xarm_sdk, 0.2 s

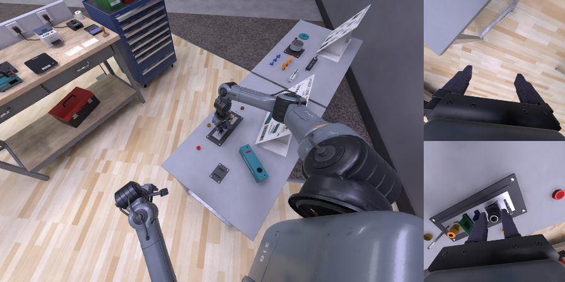R 424 -540 67, 0 0 -100, 38 93 0, 33. L 464 -9 147, -1 -5 -100, -56 83 -3, 94. Base. Camera 193 -55 896, 24 -40 -88, -86 -52 0
right.set_servo_cartesian([423.7, -539.6, 67.3, 179.9, -0.1, 157.7])
right.set_gripper_position(294)
left.set_servo_cartesian([464.0, -8.8, 146.9, -178.1, -1.9, -146.1])
left.set_gripper_position(850)
base.move(0.0, 0.0, 0.0)

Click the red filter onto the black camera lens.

right.set_servo_cartesian([423.7, -539.6, 89.3, 179.9, -0.1, 158.2])
base.move(0.0, 0.2, 0.0)
